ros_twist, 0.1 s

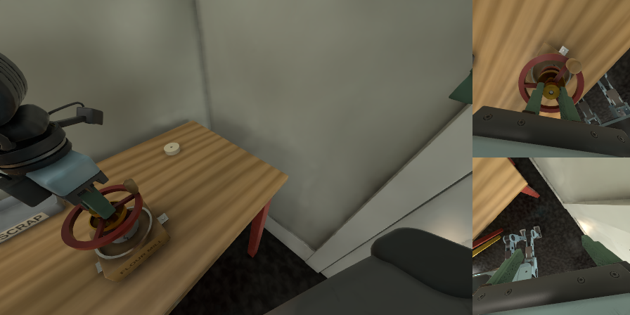R 299 -399 344, 0 0 -100, 0 -100 0, 110. L 446 148 156, 0 0 -100, -68 -73 0, 28. Base. Camera 223 -29 409, 69 -26 -68, -35 -93 0

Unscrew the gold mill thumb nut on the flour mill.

right_twist: {linear: {x: 0.000, y: 0.000, z: 0.000}, angular: {x: 0.00, y: 0.00, z: 0.00}}
right_gripper: {position: 0.110}
left_twist: {linear: {x: 0.000, y: 0.000, z: -0.005}, angular: {x: 0.01, y: 0.04, z: 2.23}}
left_gripper: {position: 0.020}
cmd_vel: {linear: {x: 0.000, y: 0.000}, angular: {z: 0.00}}
